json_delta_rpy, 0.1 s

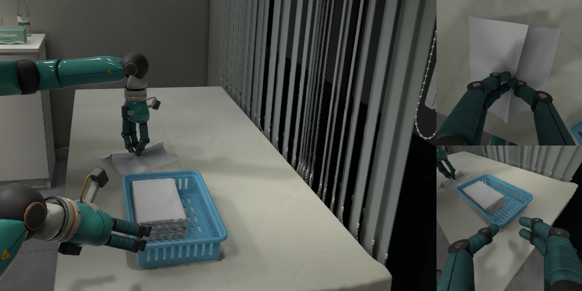R 518 -171 877, 59 60 -54, 71 -71 0, 33, tips 0 -26 145, 12 24 146, -12 25 146. L 578 399 780, 0 0 -100, 53 -85 0, 0, tips 0 6 147, 12 -6 148, -12 -6 148. Camera 485 -872 1315, 23 90 -38, 97 -23 4

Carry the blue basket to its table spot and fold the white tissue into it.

{"right": {"grip": 0.27}, "left": {"position": {"x": 0.0, "y": -0.1, "z": 11.2}, "thumb": {"thumb_x": 0.0, "thumb_y": -1.3, "thumb_z": 0.0}, "index": {"index_x": 0.0, "index_y": 1.4, "index_z": -0.1}, "middle": {"middle_x": 0.0, "middle_y": 1.5, "middle_z": -0.1}}}
